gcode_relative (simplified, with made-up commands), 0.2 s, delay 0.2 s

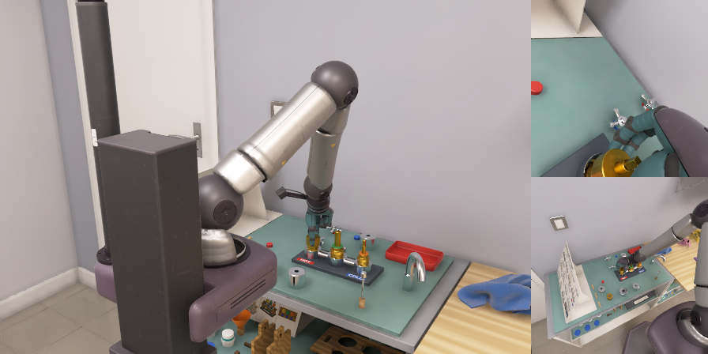R 562 63 85, -1 1 -100, 90 44 0, 33, tips 15 22 124, 25 70 125, 7 71 125, -10 42 56, -22 41 51. Base. Camera -608 -609 724, 77 56 -32, 58 -81 -1

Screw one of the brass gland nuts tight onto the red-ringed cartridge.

G91 G1 X1.2 Y0.6 Z-0.3 A0.0 B-0.3 C-21.7 S18.5
